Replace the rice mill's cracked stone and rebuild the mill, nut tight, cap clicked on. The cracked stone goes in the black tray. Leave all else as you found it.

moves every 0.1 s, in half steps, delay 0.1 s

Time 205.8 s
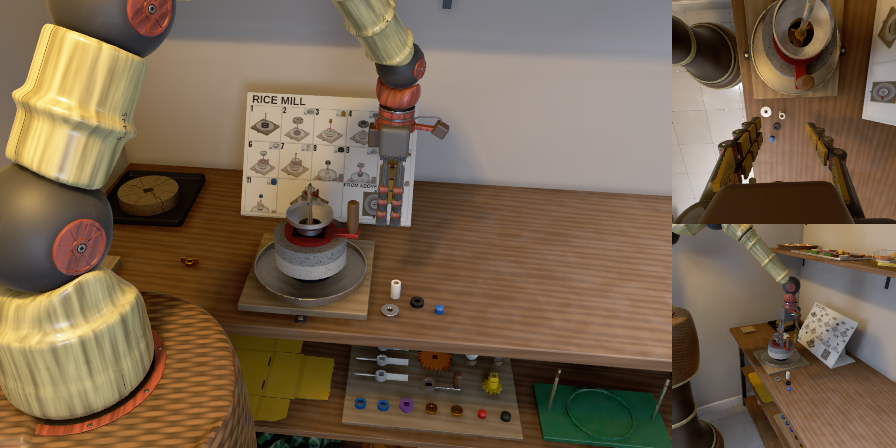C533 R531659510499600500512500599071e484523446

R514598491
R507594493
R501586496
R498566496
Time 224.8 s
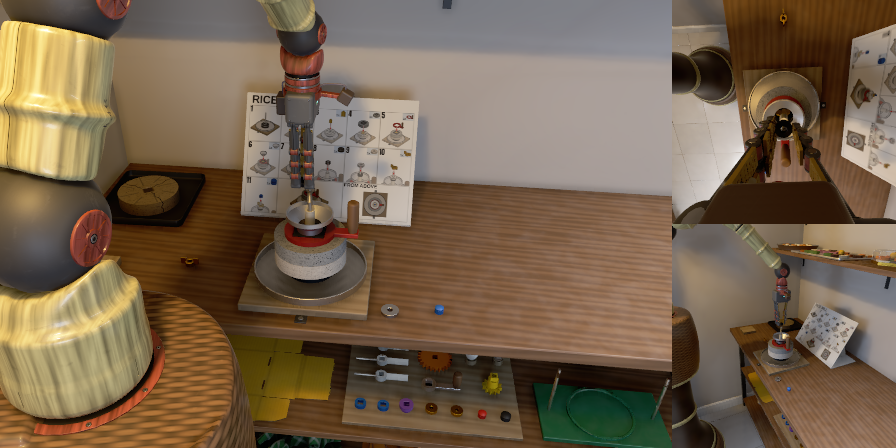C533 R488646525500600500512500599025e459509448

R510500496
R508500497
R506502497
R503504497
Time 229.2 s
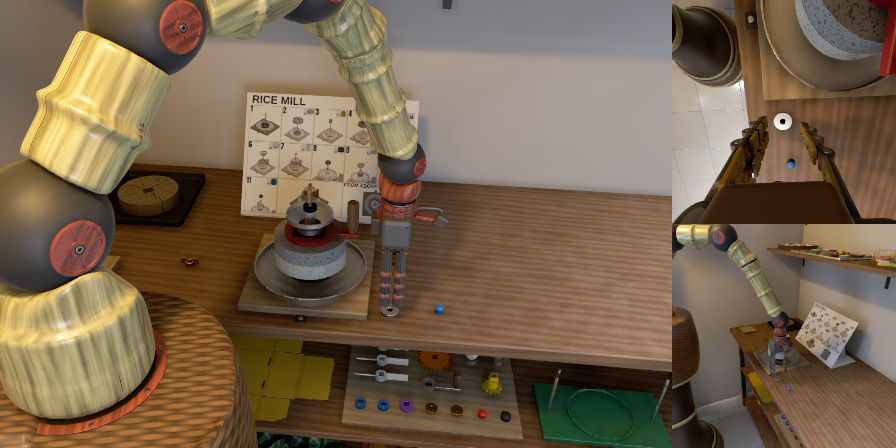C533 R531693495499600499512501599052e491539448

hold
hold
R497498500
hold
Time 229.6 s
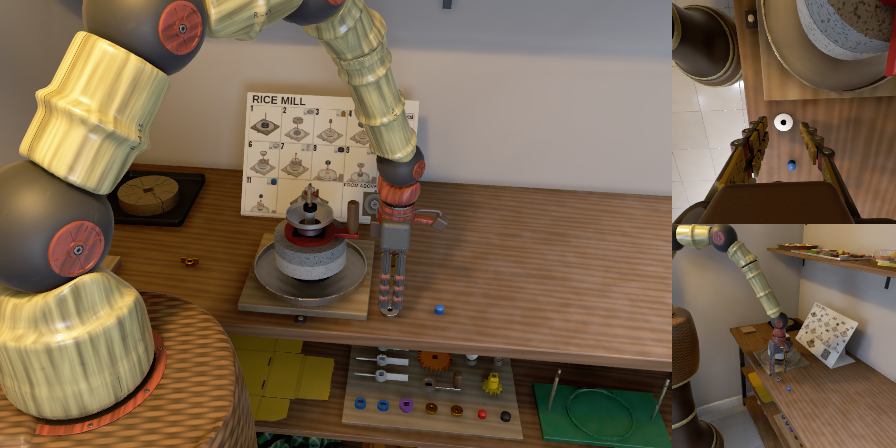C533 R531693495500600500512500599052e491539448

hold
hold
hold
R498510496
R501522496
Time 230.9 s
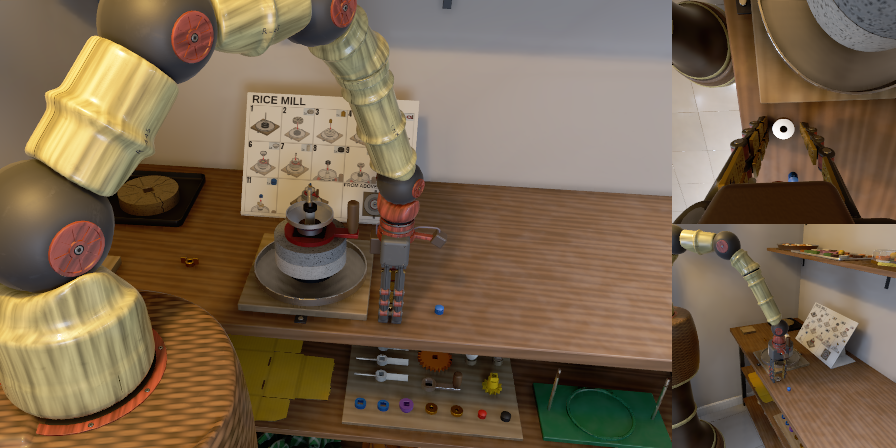C533 R531702495500600500512500599052e493546450

R497496497501500499460
R497496497500500500460
hold
R500496497500500500460
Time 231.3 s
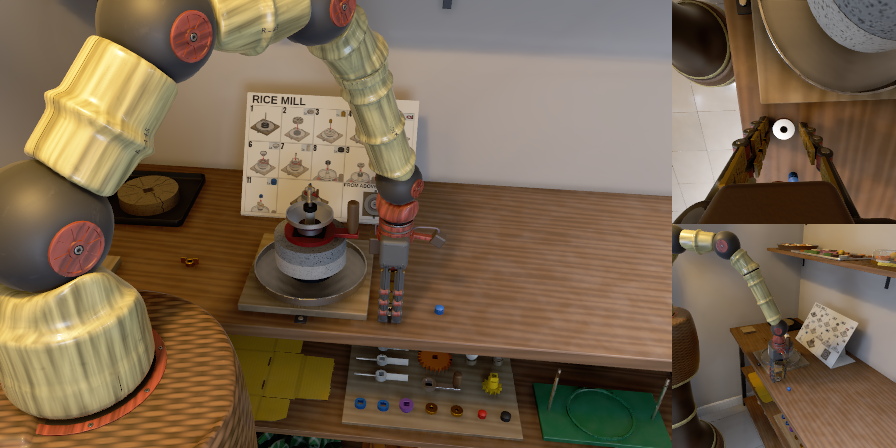C533 R531702495500600500512500599045e493545450

R500496497500500500460
R499496499500500500465
hold
hold
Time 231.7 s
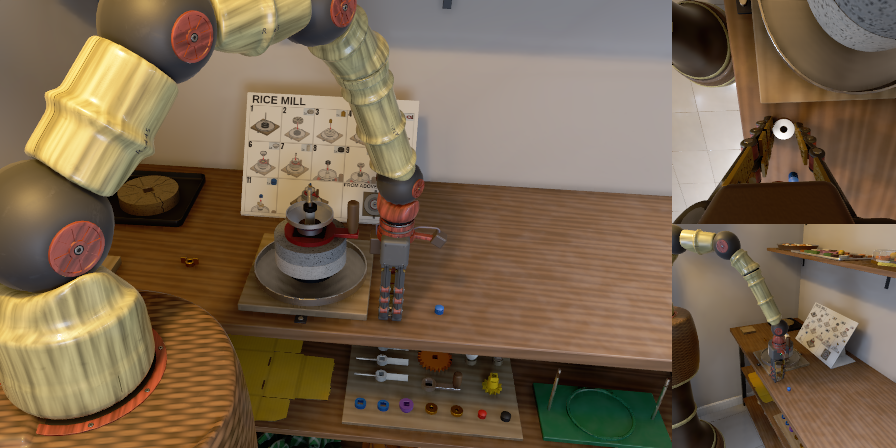C533 R531702495500600500512500599034e493545450

hold
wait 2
R500472497
R499444499
R497412500
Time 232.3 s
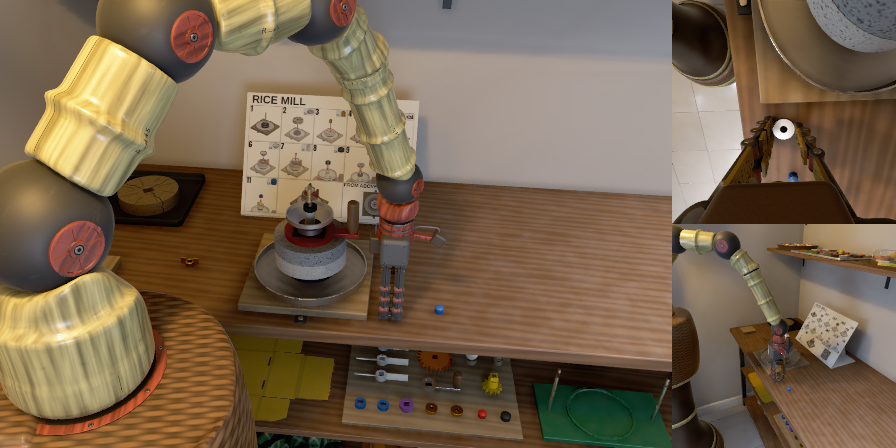C533 R531699495500600500512500599033e492541449

R493398499
R493388502
R489386506
R483388509
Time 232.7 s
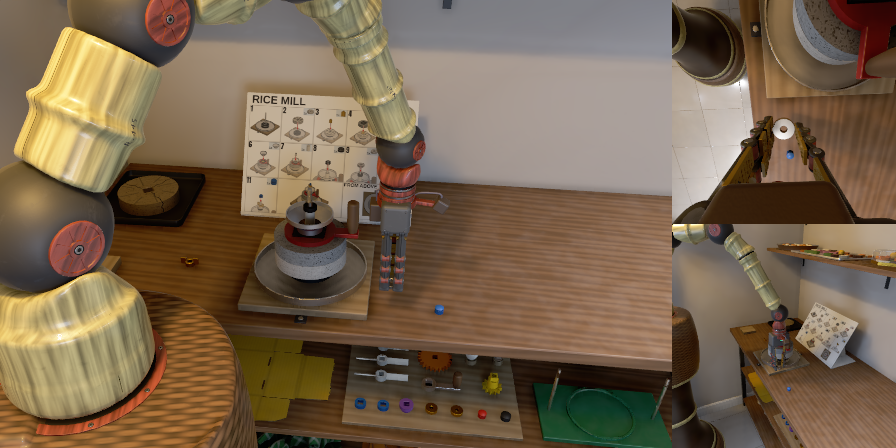C533 R530678496501600501512499599033e486525444

R476388513
R466392518
R458396523
R444410532
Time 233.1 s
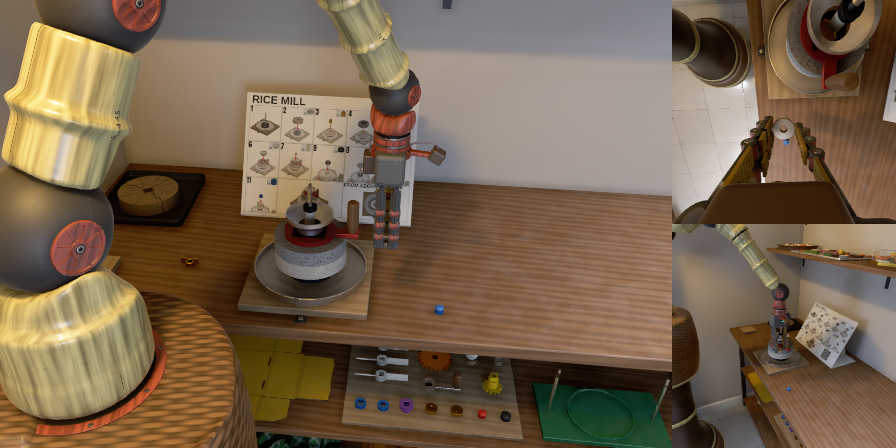C533 R526658499501600501512499599033e480514440

R432420542
R419444550
R412466554
R406484557
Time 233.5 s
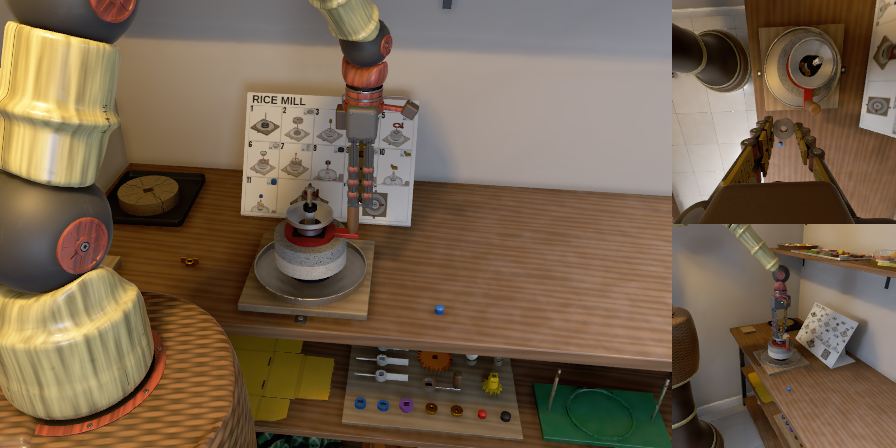C533 R510642508500600500512500599033e467505440

R406492557
R409500554
R418506548
R443514534
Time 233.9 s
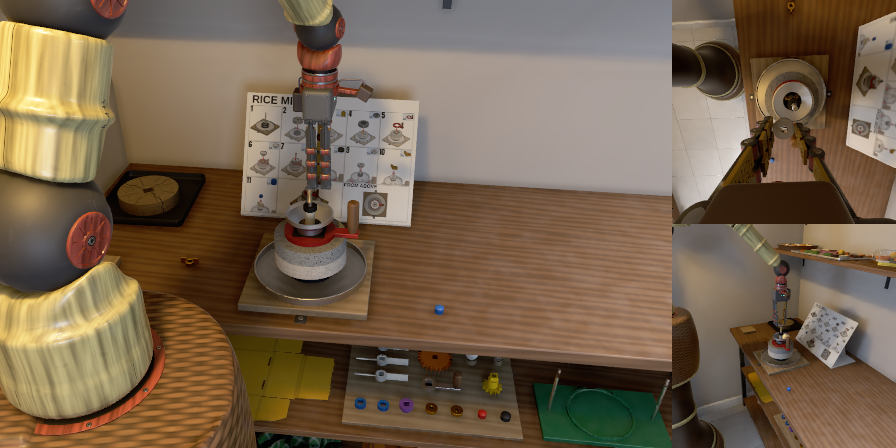C533 R491642521500600499512501599033e459507446

R468520516
R487516505
hold
hold
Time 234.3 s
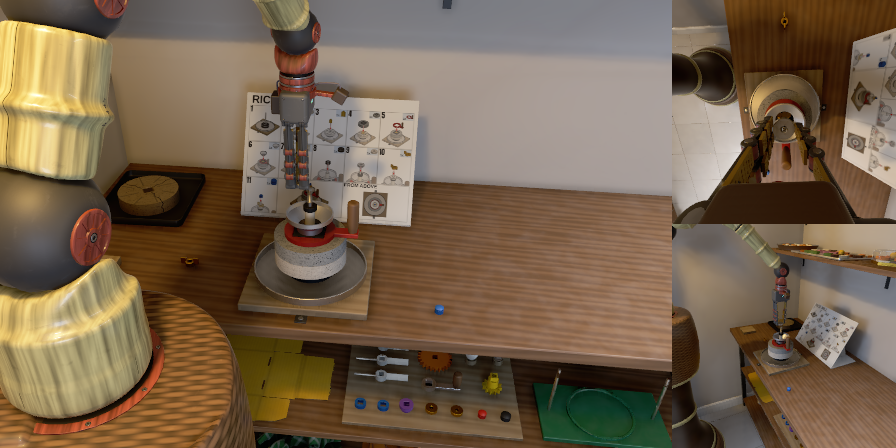C533 R485645525500600500512500599033e457509449

hold
hold
hold
hold
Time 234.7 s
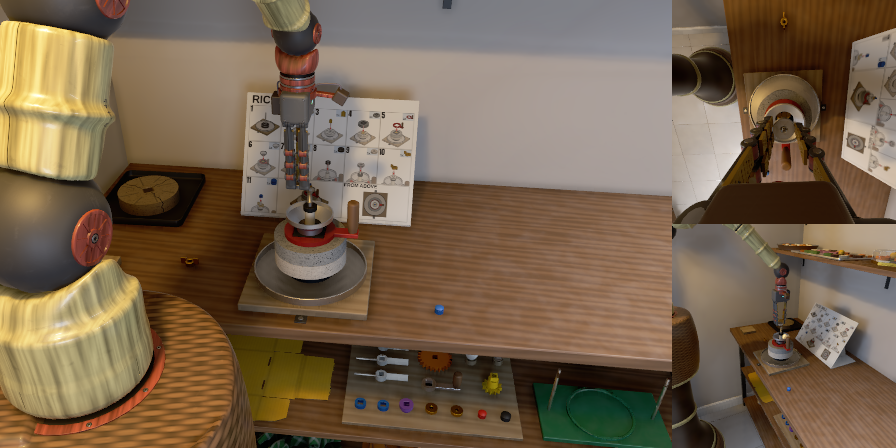C533 R485645525500600500512500599033e457509449

hold
hold
R500496497
R504496496
R510498496
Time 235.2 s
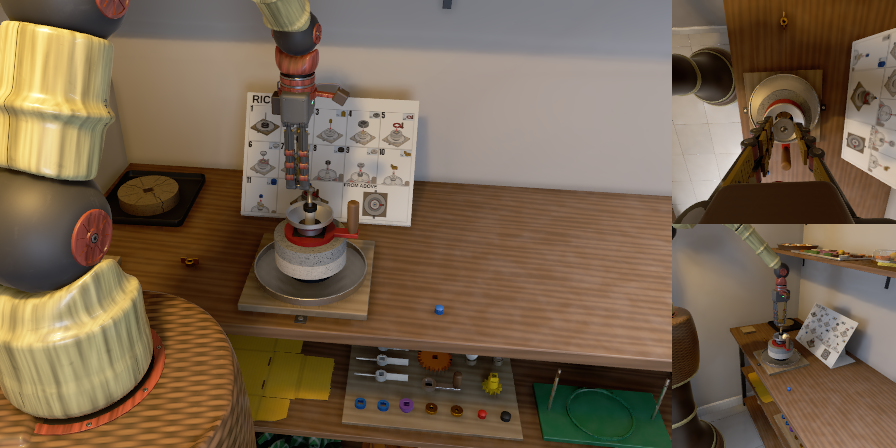C533 R485645525500600500512500599033e457509449

R510498496
R510498496
R508498497
R508498497
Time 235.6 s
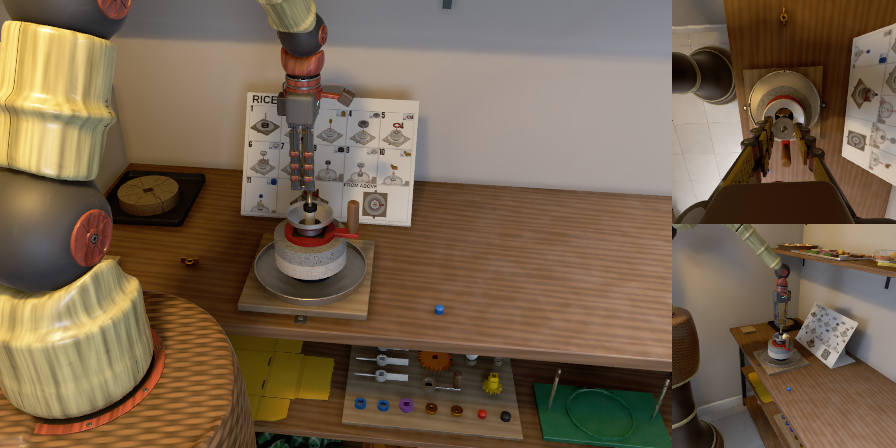C533 R488646524500600500512500599033e459510449

R508500497
R507502496
R504504496
R500506497
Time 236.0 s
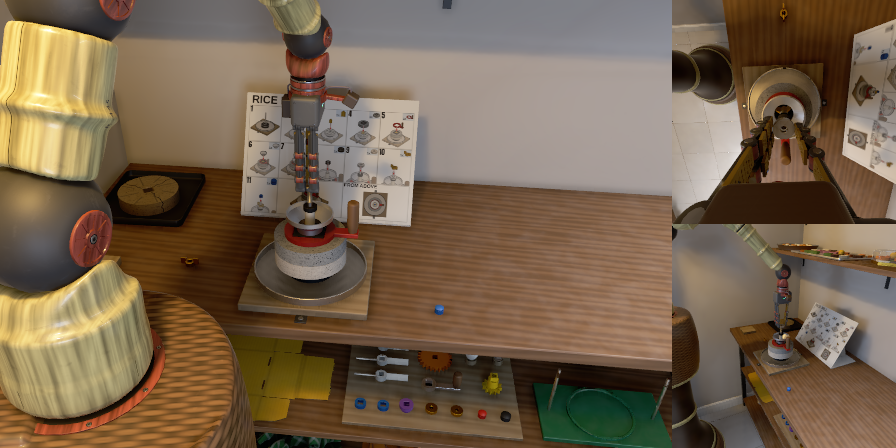C533 R490647524500600500512500599033e460511449

R497508497
R497508497
R499504499
R500500497
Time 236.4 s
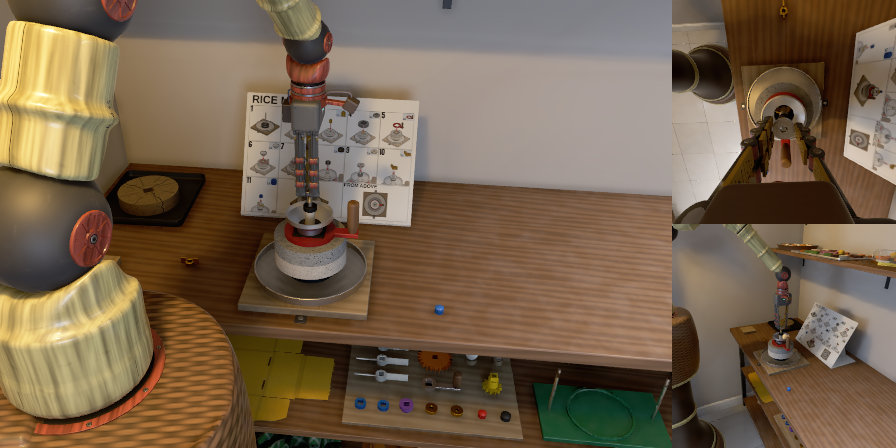C533 R490649524500600500512500599033e460512450

hold
hold
R497498497
R497508497
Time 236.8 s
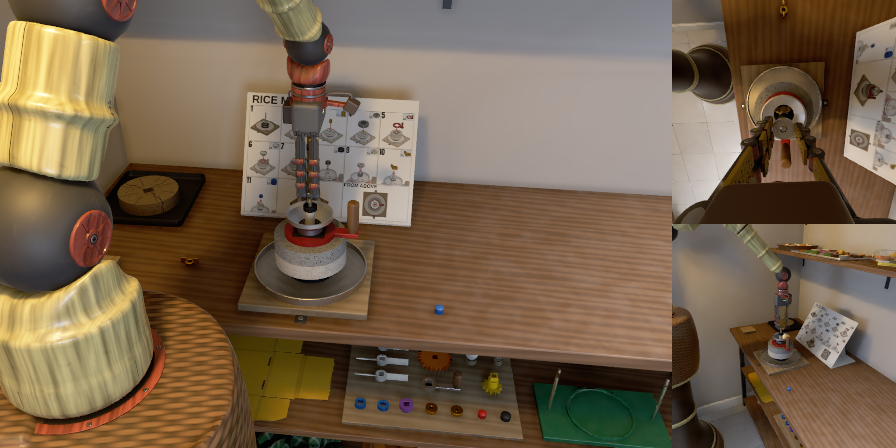C533 R490650524500600500512500599033e460512450

R497520497
R497524497
R499522499
R499516499
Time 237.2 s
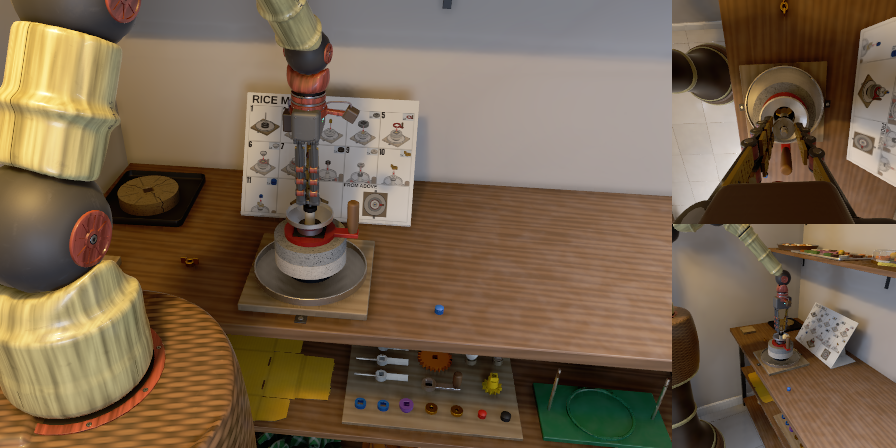C533 R490655524500600500512500599033e461515452

R497512497501500499518
R498504496
hold
hold
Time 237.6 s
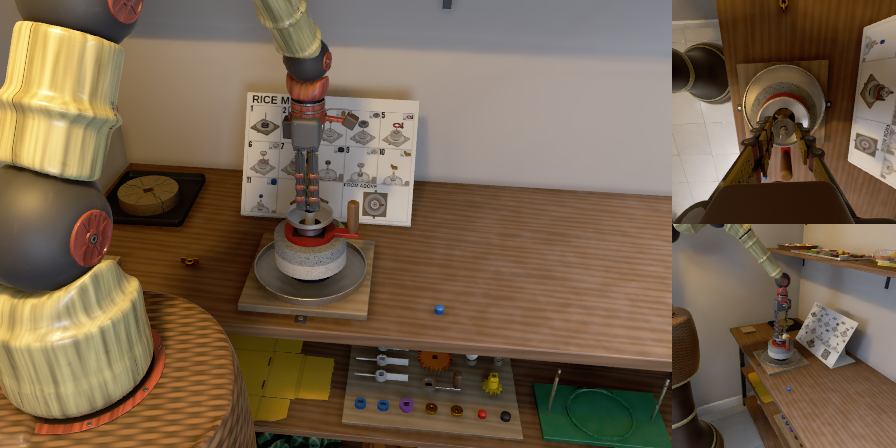C533 R490657524500600500512500599035e461516453

hold
hold
hold
hold
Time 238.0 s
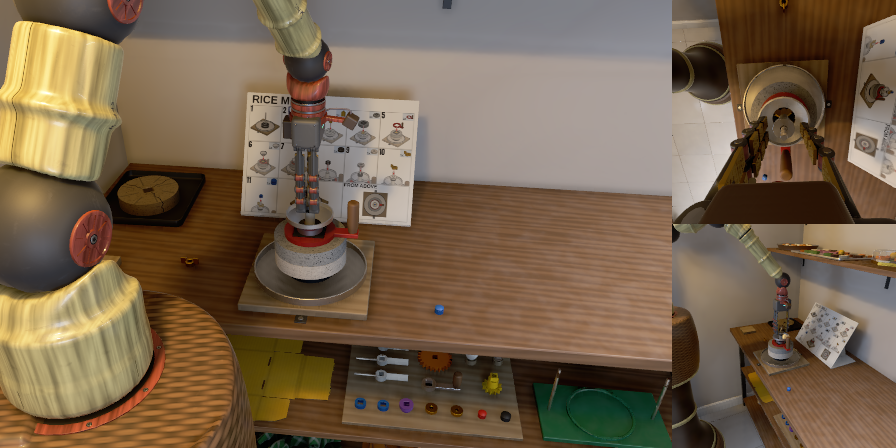C533 R490657524500600500512500599052e461516453

R497492497
R497472497
R496448499500500500496
R483424500
R463418504
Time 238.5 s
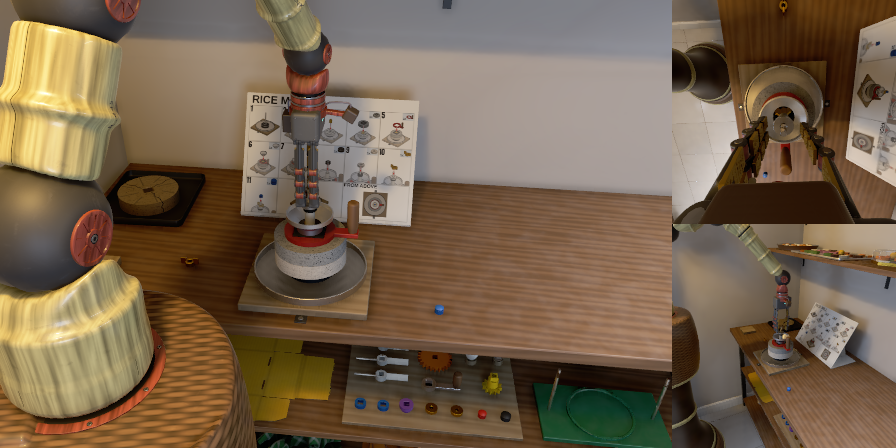C533 R490650524500600500512500599052e459511449

R429442510
R401478513
R386500515
R387504516
